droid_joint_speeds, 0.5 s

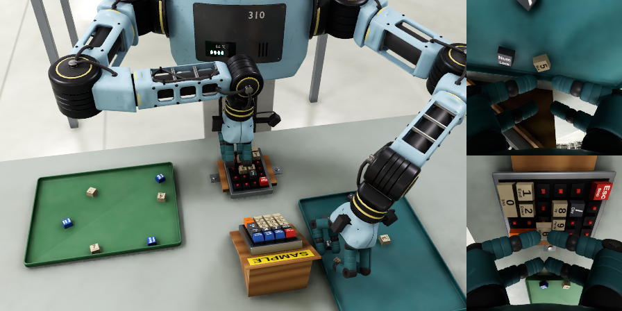R joints 87 18 -92 122 86 -94 94, 298 -11 42, 2 -9 -100, 98 18 0, 5, tips 19 -11 109, 19 11 109, -19 8 108, -19 -8 107. L joints 82 49 -88 90 -85 66 62, 554 172 30, 15 -34 -93, 92 40 0, 14, tips 19 15 109, 19 -15 109, -19 -15 109, -19 15 109. Torso joints 657. Base. Camera 1044 -3 781, -72 -1 -70, -1 100 0

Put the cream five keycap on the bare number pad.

[-0.04, -0.01, -0.06, -0.01, -0.07, 0.04, 0.02, 1.00, 0.000, 0.000, 0.000, 0.000, 0.000, 0.000, 0.000, 0.000, 0.000, 0.000, 0.000, 0.000, -0.02, -0.03, -0.01, -0.02, 0.00, -0.01, 0.01, 0.98, 0.000, -0.012, 0.000, 0.000, 0.010, 0.000, 0.000, 0.009, 0.001, 0.000, -0.009, 0.001, 0.000, 0.000, 0.000, 0.000]
